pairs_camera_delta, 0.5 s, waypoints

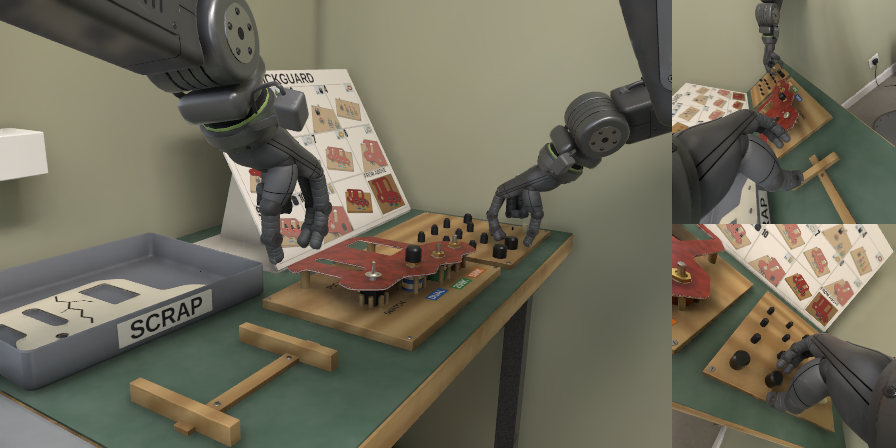R 270 19 919, -1 96 26, -72 -19 66, 32, tips 12 17 104, 20 62 105, 6 62 105, -8 34 55, -18 33 50. L -39 18 556, -1 97 26, -52 22 -82, 40, tips 13 -13 104, 20 -66 105, 6 -65 105, -8 -34 56, -18 -33 50. Base. Camera 273, 1 -96 -26

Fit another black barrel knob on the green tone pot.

R: position x=-2 y=+5 z=-2 grip=-5 thumb thumb_x=+0 thumb_y=+4 thumb_z=+0 index index_x=+0 index_y=-1 index_z=+0 middle middle_x=-1 middle_y=-2 middle_z=+0 ring ring_x=+0 ring_y=-1 ring_z=+0 little little_x=+0 little_y=+0 little_z=+0 | L: position x=+0 y=+0 z=+0 rotation rx=+0.0 ry=+0.0 rz=-0.1 grip=-1 thumb thumb_x=+0 thumb_y=+0 thumb_z=+0 index index_x=+0 index_y=+1 index_z=+0 middle middle_x=+0 middle_y=-1 middle_z=+0 ring ring_x=-1 ring_y=+0 ring_z=+0 little little_x=+0 little_y=+0 little_z=+0
